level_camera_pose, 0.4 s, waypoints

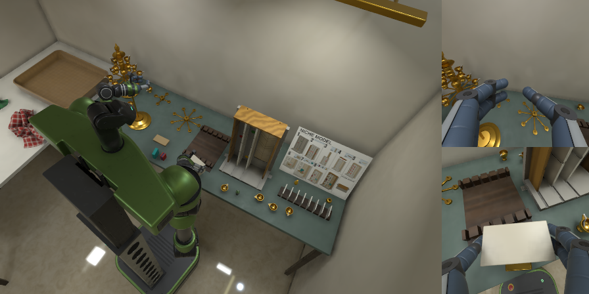R -53 1364 807, 45 77 45, 72 -1 -69, 94, tips 0 -55 145, 12 56 147, -12 56 146. L -344 1055 1121, 36 35 87, 92 0 -38, 24, tips 0 21 145, 12 -20 147, -12 -20 146. Base. Camera 2276, 5 83 56, 100 -6 0
R487841452545577545572499431094t500500500i500500500m500500500 L414764530536535587592500462024t500500500i500500500m500500500 B500500500

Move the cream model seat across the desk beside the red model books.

R459844465533577554586500448079t500527498i500478500m500476500 L414764530536535587592501462024
